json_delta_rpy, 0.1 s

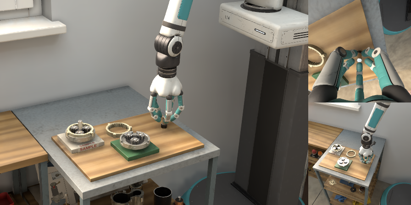R 499 97 53, 0 0 -100, -32 95 0, 28, tips 0 -22 147, 21 -6 147, 13 18 147, -13 17 147, -21 -7 147. Camera 1293 1396 812, -45 -78 -42, -87 48 4

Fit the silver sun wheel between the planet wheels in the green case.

{"arm": {"thumb": {"thumb_x": 0.0, "thumb_y": 2.1, "thumb_z": -0.1}, "index": {"index_x": -2.2, "index_y": 0.5, "index_z": -0.1}, "middle": {"middle_x": -0.8, "middle_y": -2.2, "middle_z": 0.6}, "ring": {"ring_x": 0.3, "ring_y": -1.9, "ring_z": 0.3}, "little": {"little_x": 1.9, "little_y": 0.4, "little_z": 0.0}}}
